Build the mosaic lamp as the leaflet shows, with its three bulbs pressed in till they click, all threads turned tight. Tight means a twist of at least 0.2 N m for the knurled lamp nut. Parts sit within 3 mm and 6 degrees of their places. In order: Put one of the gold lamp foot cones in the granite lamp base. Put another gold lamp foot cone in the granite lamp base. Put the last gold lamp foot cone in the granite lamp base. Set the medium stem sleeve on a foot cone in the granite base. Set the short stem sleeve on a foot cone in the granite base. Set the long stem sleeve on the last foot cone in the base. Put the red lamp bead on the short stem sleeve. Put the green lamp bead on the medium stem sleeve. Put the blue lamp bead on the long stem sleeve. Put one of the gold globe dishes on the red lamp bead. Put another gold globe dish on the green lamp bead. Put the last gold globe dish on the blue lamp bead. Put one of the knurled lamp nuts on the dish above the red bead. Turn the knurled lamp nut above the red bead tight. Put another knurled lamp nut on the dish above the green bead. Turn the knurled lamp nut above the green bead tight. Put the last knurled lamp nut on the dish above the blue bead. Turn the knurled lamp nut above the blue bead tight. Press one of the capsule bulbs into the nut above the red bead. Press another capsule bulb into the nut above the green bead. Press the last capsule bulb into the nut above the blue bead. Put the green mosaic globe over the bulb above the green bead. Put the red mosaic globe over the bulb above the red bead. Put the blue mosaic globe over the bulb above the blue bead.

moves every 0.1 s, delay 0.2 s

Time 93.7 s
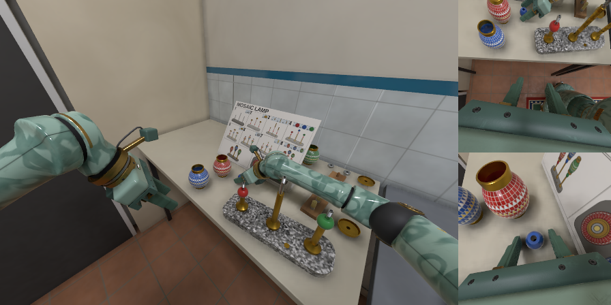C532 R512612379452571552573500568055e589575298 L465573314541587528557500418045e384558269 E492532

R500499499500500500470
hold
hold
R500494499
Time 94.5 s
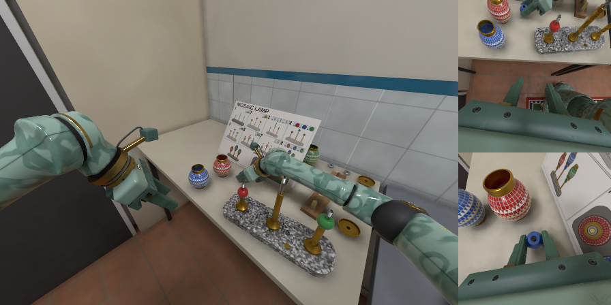C532 R513606378452571552573500569030e591573298 L465573314541587528557500418045e384558269 E492532

R519457471500494500500
R521457468499493500500
R521458466499493500500
R522458465499493500500
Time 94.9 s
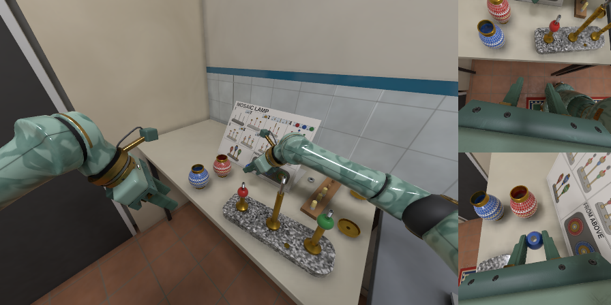C532 R520588367448570548567499574030e603564294 L465573314541587528557500418045e384558269 E492532

R523460464499493500500
R523461463499492500500
R523463461499492500500
R522464459500491500500
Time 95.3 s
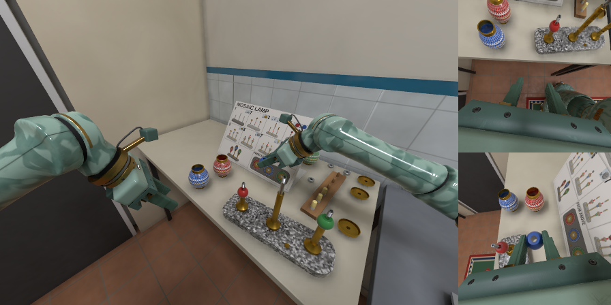C532 R530571352443571542559500580030e616556286 L465573314541587528557500418045e384558269 E492532

R521467456500490500500
R518472453499490500500
R513479450499491500500
R509487453499492500500
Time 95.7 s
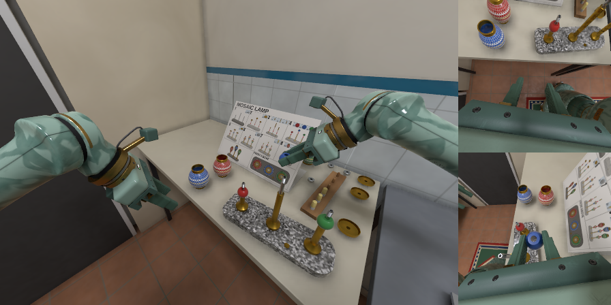C532 R539558333438570535549499587030e626549274 L465573314541587528557500418045e384558269 E492532

R505494462499493500500
R502498475499495500500
R500499488
hold
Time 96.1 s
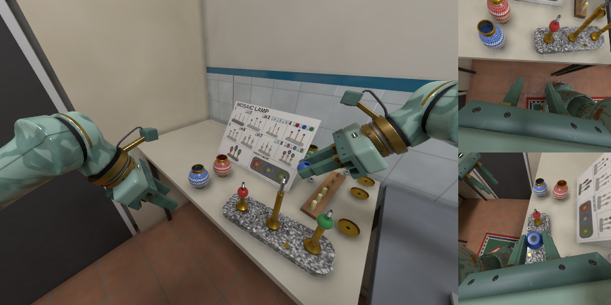C532 R541554318435571529540499591030e631546264 L464573314541587528557500418045e384558269 E492532

hold
hold
R491500503
R481501507
R477501509
